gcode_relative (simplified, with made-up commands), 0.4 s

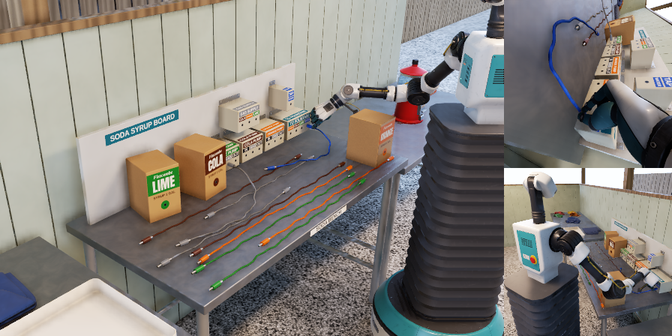R 540 -497 65, 47 -39 -79, 65 76 1, 0, tips 20 34 125, 19 50 125, 6 45 63, -10 41 57, -22 41 51. Base. Camera 871 1961 1053, -2 -90 -44, -100 1 1

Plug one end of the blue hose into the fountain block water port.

G91 G1 X1.4 Y-0.8 Z-0.2
M100 (thumb) 0.0 -5.8 3.0
M100 (index) -0.8 5.1 2.8
M100 (middle) 0.0 -1.0 4.2
M100 (ring) 0.4 0.1 2.7
M100 (little) 0.1 0.4 1.9
